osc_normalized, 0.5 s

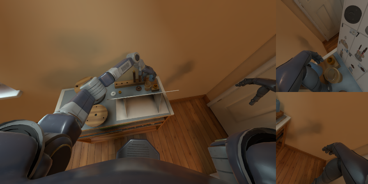R 392 -573 300, 0 0 -100, 100 0 0, 96, tips 15 -12 123, 21 106 124, 4 106 125, -13 107 122, -28 104 102. L 609 -67 149, -1 0 -100, -23 97 0, 74, tips 15 -2 125, 23 -91 126, 7 -92 125, -10 -40 66, -22 -39 59. Base. Head 2 57. Camera 105 -1 724, 55 2 -84, 3 -100 0

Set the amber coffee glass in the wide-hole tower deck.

[-0.001, 0.002, 0.001, 0.000, 0.000, 0.000, -1.00, 0.000, 0.000, 0.000, 0.000, 0.000, 0.000, 0.000, 0.000, 0.000, 0.000, 0.000, 0.000, 0.000, 0.000, 0.000, 0.003, -0.015, -0.090, -0.003, 0.004, -0.018, -0.55, 0.000, 0.000, 0.000, 0.000, 0.000, 0.000, 0.000, 0.000, 0.000, 0.000, 0.000, 0.000, 0.000, 0.000, 0.000, 0.000, 0.000, 0.000, 0.000, 0.000]
